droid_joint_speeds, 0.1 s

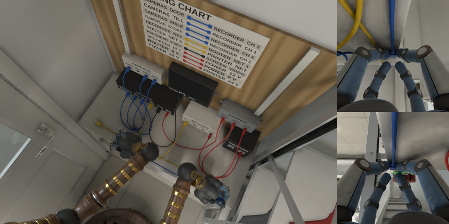R joints -19 6 12 92 -46 -101 45, 575 -363 25, -1 -69 -72, 71 -51 49, 22, tips 0 -22 179, 21 2 179, 0 20 179, -20 0 179. L joints -50 13 31 84 -50 -107 55, 577 206 26, 0 69 -72, -70 -51 -49, 25, tips 0 23 179, 21 -1 178, 0 -21 178, -21 0 178. Torso joints 531. Base. Camera 409 -166 1264, 33 17 -93, 48 -88 0

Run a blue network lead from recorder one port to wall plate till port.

[0.00, 0.01, 0.00, -0.05, 0.00, 0.03, 0.02, 0.94, 0.000, 0.037, -0.016, -0.049, 0.001, -0.025, 0.000, -0.054, -0.030, 0.056, 0.000, -0.028, 0.01, 0.02, 0.00, -0.08, 0.00, 0.04, 0.04, 1.00, 0.000, -0.024, -0.017, -0.025, -0.007, -0.022, 0.000, 0.032, -0.021, 0.031, 0.000, -0.021, -0.001, 0.000, 0.000, 0.00]
